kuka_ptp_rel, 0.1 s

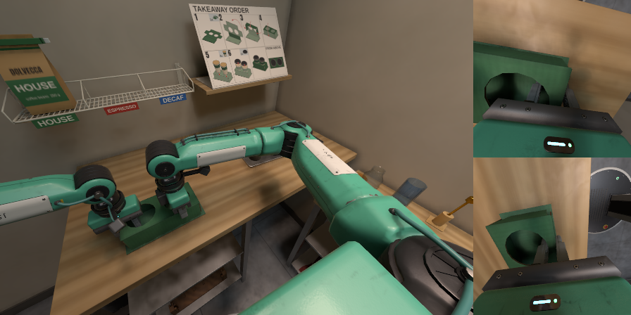R joints 83 22 -84 112 86 -96 -8, 469 -16 59, -1 -1 -100, -99 -12 1, 16. L joints 101 38 -111 114 -85 74 -100, 497 142 15, -5 0 -100, -11 99 0, 39. Torso joints 573. Base. Camera 128 -37 516, 70 -34 -63, -44 -90 0

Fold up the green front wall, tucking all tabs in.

R: PTP_REL {A1 0.06, A2 -0.05, A3 0.05, A4 -0.34, A5 0.04, A6 -0.03, A7 -0.28}
R: GRIP(9.3)
L: GRIP(38.9)
